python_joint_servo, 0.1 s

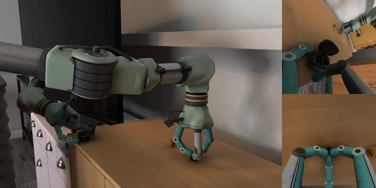R joints 75 36 -69 43 -142 108 93, 627 -419 893, 0 0 -100, 55 84 0, 5, tips 0 -11 131, 10 6 131, -8 5 131. L joints 71 21 -117 125 -1 -69 -66, 427 -106 922, 58 -74 -34, 21 -27 94, 72, tips 0 -28 102, 45 -26 146, -45 -26 146. Torso joints 393. Camera 142 -947 1215, 50 84 -20, 86 -52 -1
right.servo_j([1.307, 0.632, -1.205, 0.744, -2.470, 1.882, 1.623])
right.gripper.move(0.005)
right.move_thumb(0.000, -0.011, 0.131)
right.move_index(0.010, 0.006, 0.131)
right.move_middle(-0.008, 0.005, 0.131)
left.servo_j([1.245, 0.367, -2.036, 2.190, -0.024, -1.199, -1.151])
left.gripper.move(0.072)
left.move_thumb(0.000, -0.028, 0.102)
left.move_index(0.045, -0.026, 0.146)
left.move_middle(-0.045, -0.026, 0.146)
torso.move(0.393)

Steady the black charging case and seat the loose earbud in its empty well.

right.servo_j([1.301, 0.627, -1.202, 0.731, -2.469, 1.872, 1.621])
right.gripper.move(0.006)
right.move_thumb(0.000, -0.011, 0.132)
right.move_index(0.010, 0.006, 0.132)
right.move_middle(-0.010, 0.006, 0.132)
left.move_index(0.045, -0.026, 0.147)
left.move_middle(-0.045, -0.026, 0.147)
